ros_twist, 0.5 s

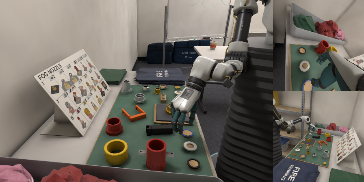R 556 -217 88, -1 0 -100, 98 -21 -1, 57, tips 15 11 124, 24 83 126, 6 83 126, -10 40 66, -21 39 60. Base. Camera 1108 -14 490, -72 -55 -42, -60 80 -2

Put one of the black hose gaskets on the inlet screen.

twist: {linear: {x: 0.146, y: 0.118, z: -0.045}, angular: {x: -0.01, y: 0.00, z: 0.30}}
gripper: {position: 0.057}
thumb: {thumb_x: 0.000, thumb_y: 0.000, thumb_z: 0.000}
index: {index_x: 0.000, index_y: 0.000, index_z: 0.000}
middle: {middle_x: 0.000, middle_y: 0.000, middle_z: 0.000}
ring: {ring_x: 0.000, ring_y: 0.000, ring_z: 0.000}
little: {little_x: 0.000, little_y: 0.000, little_z: 0.000}
cmd_vel: {linear: {x: 0.000, y: 0.000}, angular: {z: 0.000}}
